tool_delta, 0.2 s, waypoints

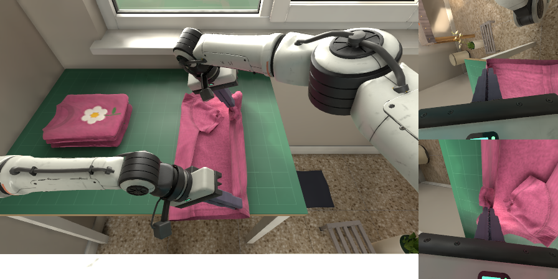R 69 459 468, 42 87 24, -90 39 16, 2. L 66 492 148, 72 69 0, -69 72 0, 3. Base. Head 0 55. Camera 1295, 0 82 57, 100 0 0

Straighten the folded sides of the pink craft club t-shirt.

R503513502499498506499 L500509498508500500497
